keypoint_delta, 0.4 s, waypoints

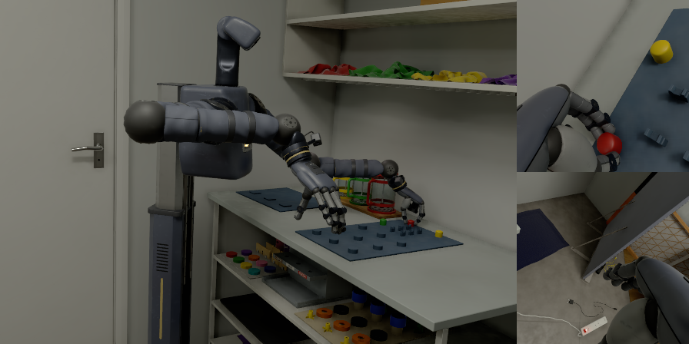R 154 325 1170, 0 100 0, 74 0 -67, 96, tips 15 -12 123, 21 106 124, 4 106 125, -13 107 122, -28 104 102. L 619 539 2005, -1 100 0, -100 -1 3, 19, tips 15 -27 124, 24 -61 126, 6 -61 125, -10 -40 59, -21 -39 54. Base. Camera 565, 1 19 98, 100 -5 0

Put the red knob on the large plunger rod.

R500500500 L500482500515500499486500500t501490498i499505499m500505498r500499498l500499498 B500500500
